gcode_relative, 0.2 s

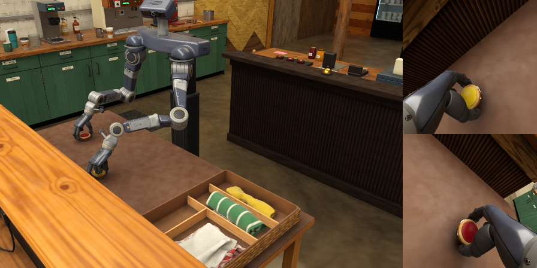R 490 -194 19, 0 0 -100, 100 0 0, 56, tips 15 7 125, 24 78 126, 6 78 125, -10 40 63, -21 39 57. L 633 218 18, 0 0 -100, -100 0 0, 54, tips 15 -11 124, 24 -80 125, 6 -80 125, -10 -41 61, -21 -40 55. Base. Camera 1314 1615 964, -63 -64 -44, -72 70 0

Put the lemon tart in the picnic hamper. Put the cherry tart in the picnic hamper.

T1 G91 G1 X0.0 Y0.0 Z0.0 A0.0 B0.0 C0.0 S40.6
T1 M100 (thumb) 0.0 1.0 -0.1
T1 M100 (index) 0.1 -1.4 -0.5
T1 M100 (middle) 0.0 -1.7 0.3
T1 M100 (ring) 0.1 0.9 -2.0
T1 M100 (little) -0.3 1.0 -2.3
T2 G91 G1 X0.0 Y0.0 Z0.0 A0.0 B0.0 C0.0 S38.4
